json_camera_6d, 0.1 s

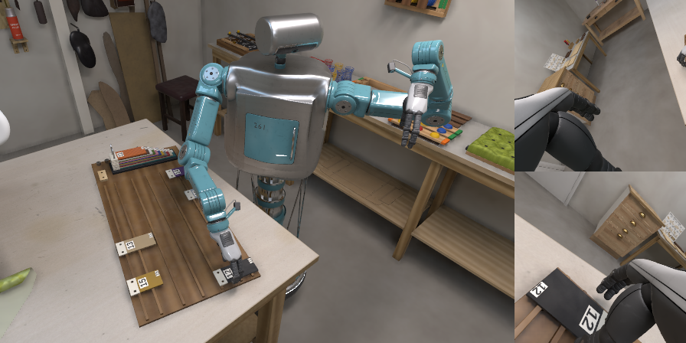R -81 298 1099, -6 80 59, 48 54 -69, 70, tips 15 4 124, 21 89 126, 4 89 125. L 420 -111 1015, -6 80 59, 23 -57 79, 96, tips 15 12 123, 21 -106 124, 4 -106 125. Base. Camera 937, 5 -81 -59
{"right": {"position": [-0.081, 0.298, 1.099], "rotation": [0.875, -0.244, 0.418, 0.480, 0.541, -0.690], "gripper": 0.070, "thumb": [0.015, 0.004, 0.124], "index": [0.021, 0.089, 0.126], "middle": [0.004, 0.089, 0.125]}, "left": {"position": [0.420, -0.111, 1.015], "rotation": [-0.972, -0.180, 0.149, 0.226, -0.566, 0.793], "gripper": 0.096, "thumb": [0.015, 0.012, 0.123], "index": [0.021, -0.106, 0.124], "middle": [0.004, -0.106, 0.125]}, "base": [0.000, 0.000, 0.000]}

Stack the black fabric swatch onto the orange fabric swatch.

{"right": {"position": [-0.082, 0.302, 1.102], "rotation": [0.876, -0.244, 0.416, 0.480, 0.541, -0.691], "gripper": 0.063, "thumb": [0.015, 0.009, 0.124], "index": [0.021, 0.085, 0.126], "middle": [0.004, 0.084, 0.125]}, "left": {"position": [0.420, -0.111, 1.015], "rotation": [-0.972, -0.179, 0.149, 0.226, -0.566, 0.793], "gripper": 0.096, "thumb": [0.015, 0.012, 0.123], "index": [0.021, -0.106, 0.124], "middle": [0.004, -0.106, 0.125]}, "base": [0.000, 0.000, 0.000]}
